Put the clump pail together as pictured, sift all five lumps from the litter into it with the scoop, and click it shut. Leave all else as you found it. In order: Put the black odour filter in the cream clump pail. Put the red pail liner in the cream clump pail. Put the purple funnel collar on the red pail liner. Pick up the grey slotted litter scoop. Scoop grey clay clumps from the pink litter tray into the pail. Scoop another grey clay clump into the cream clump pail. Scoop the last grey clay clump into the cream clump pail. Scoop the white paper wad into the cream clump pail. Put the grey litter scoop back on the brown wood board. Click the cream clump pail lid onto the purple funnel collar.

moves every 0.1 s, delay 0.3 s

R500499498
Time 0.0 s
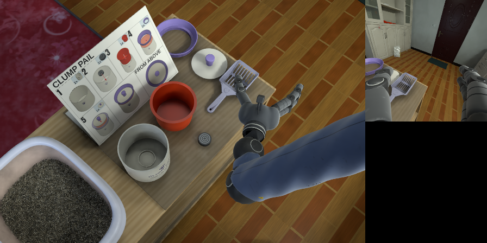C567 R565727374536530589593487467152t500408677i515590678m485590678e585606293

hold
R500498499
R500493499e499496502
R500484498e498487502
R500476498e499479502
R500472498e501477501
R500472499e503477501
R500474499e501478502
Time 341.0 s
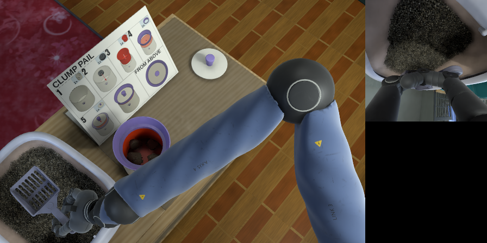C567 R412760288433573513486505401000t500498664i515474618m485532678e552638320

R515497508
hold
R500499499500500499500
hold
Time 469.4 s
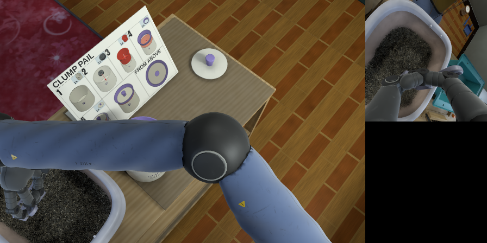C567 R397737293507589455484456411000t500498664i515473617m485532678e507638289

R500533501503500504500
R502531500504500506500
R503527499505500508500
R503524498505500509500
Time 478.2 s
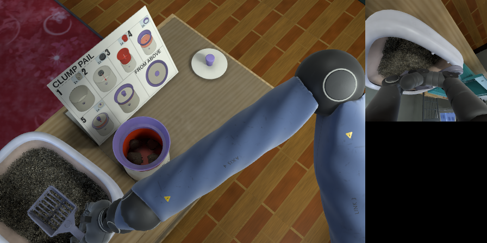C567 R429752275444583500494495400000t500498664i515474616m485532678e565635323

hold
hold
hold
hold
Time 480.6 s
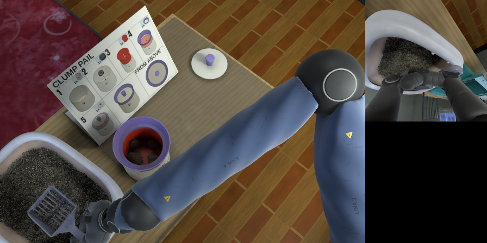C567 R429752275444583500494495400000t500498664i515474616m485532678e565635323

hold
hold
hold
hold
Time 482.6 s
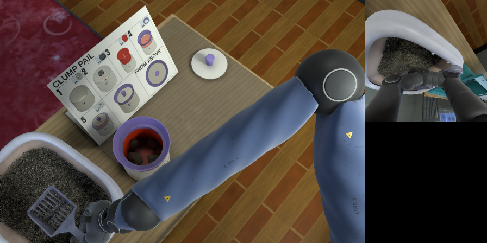C567 R429752275444583500494495400000t500498664i515474616m485532678e565635323

hold
hold
hold
hold
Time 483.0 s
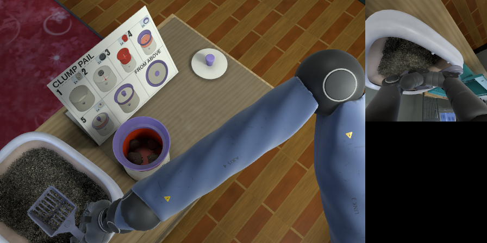C567 R429752275444583500494495400000t500498664i515474616m485532678e565635323

hold
hold
hold
hold
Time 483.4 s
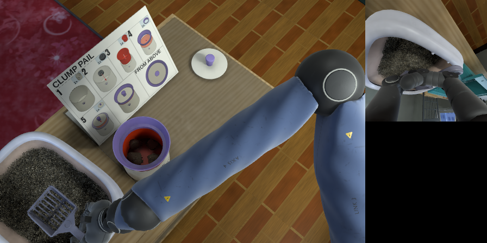C567 R429752275444583500494495400000t500498664i515474616m485532678e565635323

hold
hold
hold
hold
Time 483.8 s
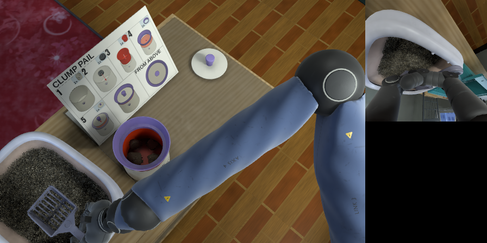C567 R429752275444583500494495400000t500498664i515474616m485532678e565635323

hold
hold
hold
hold
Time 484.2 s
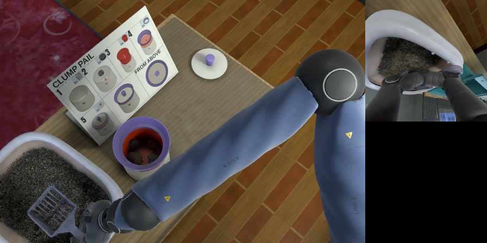C567 R429752275444583500494495400000t500498664i515474616m485532678e565635323

hold
hold
hold
hold
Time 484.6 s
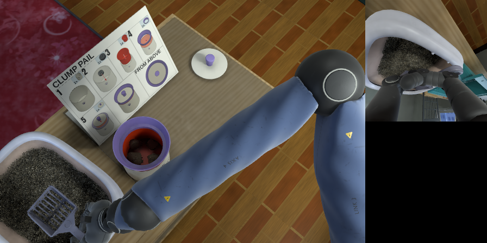C567 R429752275444583500494495400000t500498664i515474616m485532678e565635323

hold
hold
hold
hold
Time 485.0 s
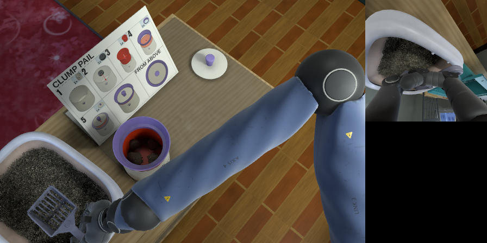C567 R429752275444583500494495400000t500498664i515474616m485532678e565635323

hold
hold
hold
hold
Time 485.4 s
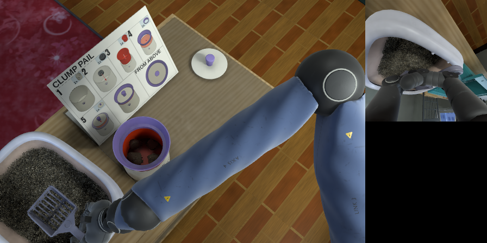C567 R429752275444583500494495400000t500498664i515474616m485532678e565635323

hold
hold
hold
hold
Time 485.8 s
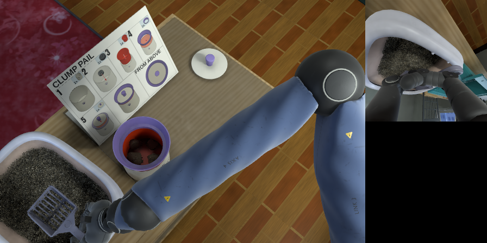C567 R429752275444583500494495400000t500498664i515474616m485532678e565635323

hold
hold
hold
hold
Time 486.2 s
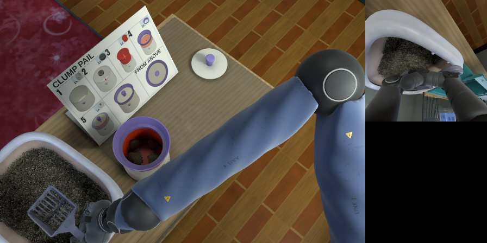C567 R429752275444583500494495400000t500498664i515474616m485532678e565635323

hold
hold
hold
hold
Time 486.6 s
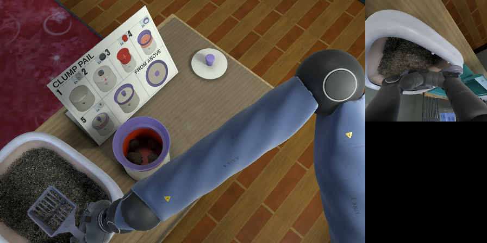C567 R429752275444583500494495400000t500498664i515474616m485532678e565635323

hold
hold
hold
hold
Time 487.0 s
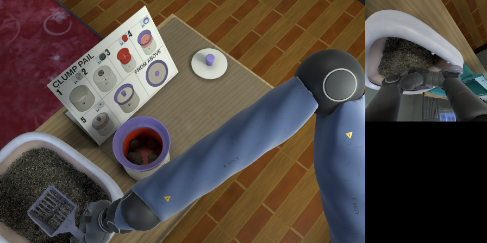C567 R429752275444583500494495400000t500498664i515474616m485532678e565635323

hold
hold
hold
hold
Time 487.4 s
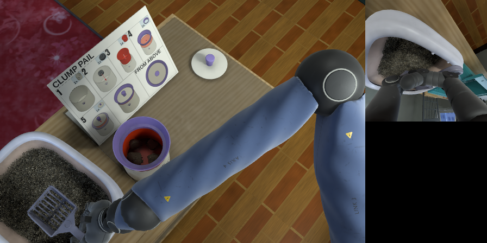C567 R429752275444583500494495400000t500498664i515474616m485532678e565635323

hold
hold
hold
hold
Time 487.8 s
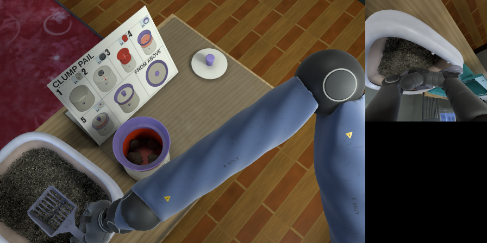C567 R429752275444583500494495400000t500498664i515474616m485532678e565635323

hold
hold
hold
hold
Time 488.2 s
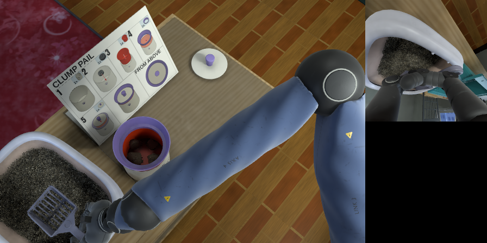C567 R429752275444583500494495400000t500498664i515474616m485532678e565635323

hold
hold
hold
hold
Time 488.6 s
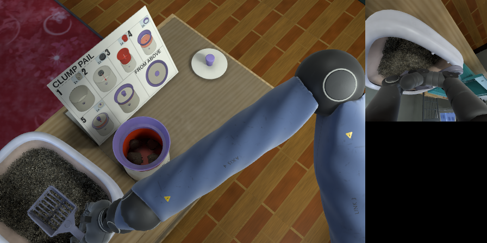C567 R429752275444583500494495400000t500498664i515474616m485532678e565635323

hold
hold
hold
hold
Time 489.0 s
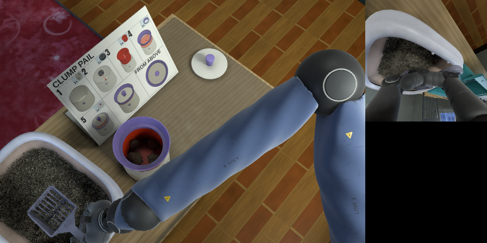C567 R429752275444583500494495400000t500498664i515474616m485532678e565635323

hold
hold
hold
hold
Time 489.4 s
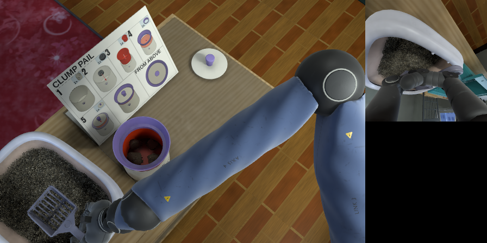C567 R429752275444583500494495400000t500498664i515474616m485532678e565635323

hold
hold
hold
hold
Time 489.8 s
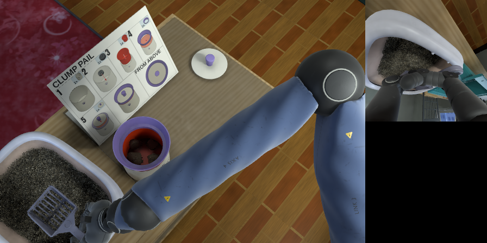C567 R429752275444583500494495400000t500498664i515474616m485532678e565635323

hold
hold
hold
hold
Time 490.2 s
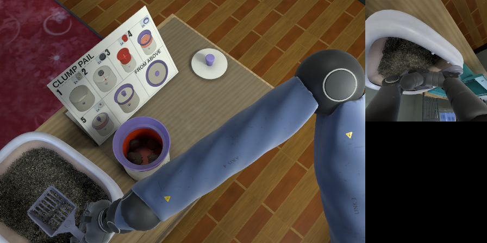C567 R429752275444583500494495400000t500498664i515474616m485532678e565635323

hold
hold
hold
hold
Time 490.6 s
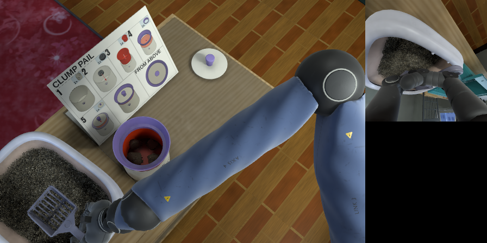C567 R429752275444583500494495400000t500498664i515474616m485532678e565635323

hold
hold
hold
hold
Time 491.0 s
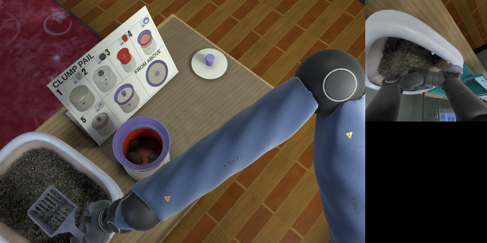C567 R429752275444583500494495400000t500498664i515474616m485532678e565635323

hold
hold
hold
hold
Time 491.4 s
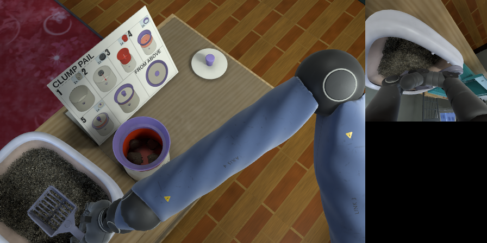C567 R429752275444583500494495400000t500498664i515474616m485532678e565635323

hold
hold
hold
hold
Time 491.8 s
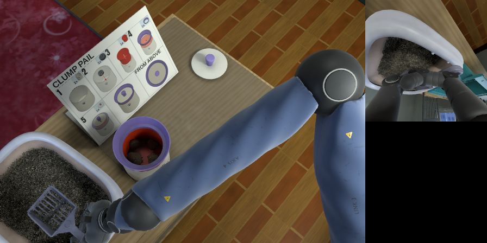C567 R429752275444583500494495400000t500498664i515474616m485532678e565635323

hold
hold
hold
hold
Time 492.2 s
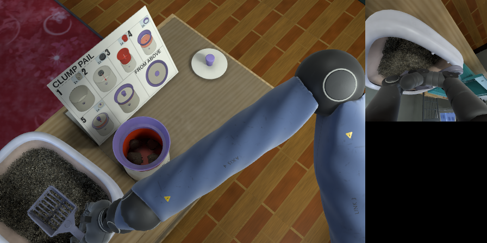C567 R429752275444583500494495400000t500498664i515474616m485532678e565635323

hold
hold
hold
hold
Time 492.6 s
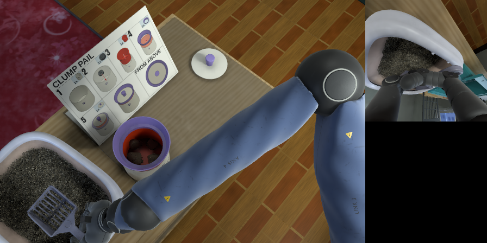C567 R429752275444583500494495400000t500498664i515474616m485532678e565635323

hold
hold
hold
hold
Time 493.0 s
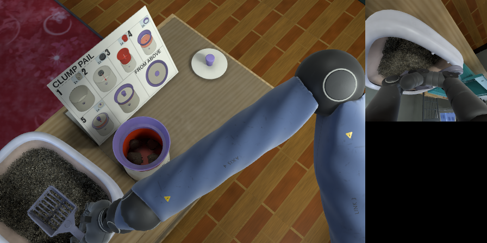C567 R429752275444583500494495400000t500498664i515474616m485532678e565635323

hold
hold
hold
hold
